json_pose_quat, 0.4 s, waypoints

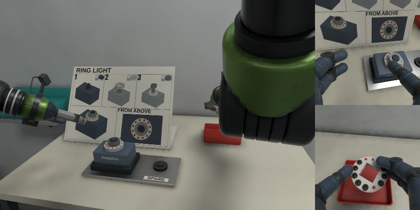R 765 -228 125, 80 1 -60, 11 -99 12, 44, tips 0 -32 145, 12 22 145, -12 37 147. L 488 192 178, 80 -18 -58, -22 -98 0, 62, tips 0 40 145, 12 -39 146, -12 -39 147. Base. Camera -17 -187 419, 91 23 -34, 23 -97 -5
{"right": {"position": [0.765, -0.228, 0.125], "rotation": [0.031, 0.892, 0.077, 0.444], "gripper": 0.044, "thumb": [0.000, -0.032, 0.145], "index": [0.012, 0.022, 0.145], "middle": [-0.012, 0.037, 0.147]}, "left": {"position": [0.488, 0.192, 0.178], "rotation": [0.049, 0.882, -0.098, 0.457], "gripper": 0.062, "thumb": [0.000, 0.040, 0.145], "index": [0.012, -0.039, 0.146], "middle": [-0.012, -0.039, 0.147]}, "base": [0.000, 0.000, 0.000]}

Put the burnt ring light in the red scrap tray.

{"right": {"position": [0.765, -0.228, 0.086], "gripper": 0.029, "thumb": [0.000, -0.022, 0.144], "index": [0.012, 0.021, 0.145], "middle": [-0.012, 0.019, 0.143]}, "left": {"position": [0.487, 0.192, 0.178], "rotation": [0.049, 0.882, -0.098, 0.458]}}
